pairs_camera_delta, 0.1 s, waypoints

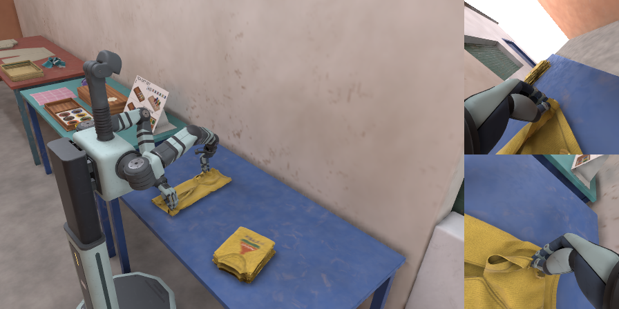R -146 84 2003, 1 98 20, -39 -18 91, 0, tips 13 35 105, 19 43 106, 3 40 106, -11 39 102. L -286 248 1768, 21 97 14, -68 4 73, 0, tips 15 -40 101, 18 -51 106, 3 -44 104, -10 -41 102. Base. Camera 1151, 2 -86 -51

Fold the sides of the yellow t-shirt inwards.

R: position x=-1 y=+1 z=+3 rotation rx=+0.4 ry=-0.5 rz=+0.0 thumb thumb_x=+6 thumb_y=+40 thumb_z=-27 index index_x=-5 index_y=-27 index_z=-16 middle middle_x=+1 middle_y=-13 middle_z=-8 ring ring_x=+0 ring_y=+0 ring_z=+0 | L: position x=-1 y=+1 z=+3 rotation rx=-0.4 ry=+0.2 rz=-0.9 thumb thumb_x=+3 thumb_y=-28 thumb_z=-20 index index_x=-1 index_y=+27 index_z=-13 middle middle_x=+0 middle_y=+9 middle_z=-5 ring ring_x=+0 ring_y=+0 ring_z=+0 | base forward=+0 left=+0 turn_left=+0.1
